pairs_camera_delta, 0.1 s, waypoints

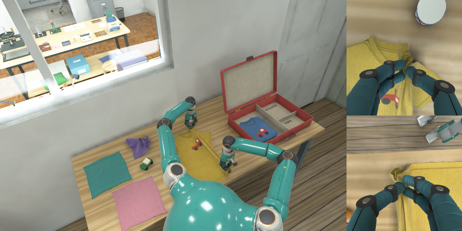R 331 318 1478, 9 73 67, -88 38 -29, 0, tips 0 -8 145, 12 5 146, -12 5 147. L 133 80 1772, 7 74 67, 88 -36 30, 0, tips 0 10 145, 12 -5 147, -12 -5 146. Base. Camera 1334, -9 -74 -67

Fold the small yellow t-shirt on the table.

R: position x=-33 y=-13 z=-33 rotation rx=+0.1 ry=+0.1 rz=-0.1 thumb thumb_x=+0 thumb_y=+30 thumb_z=-19 index index_x=+0 index_y=-23 index_z=-13 middle middle_x=+0 middle_y=-24 middle_z=-14 | L: position x=-32 y=-13 z=-32 rotation rx=+0.3 ry=-0.1 rz=-0.7 thumb thumb_x=+0 thumb_y=-30 thumb_z=-18 index index_x=+0 index_y=+25 index_z=-14 middle middle_x=+0 middle_y=+22 middle_z=-13 | base forward=+0 left=+0 turn_left=+0.0
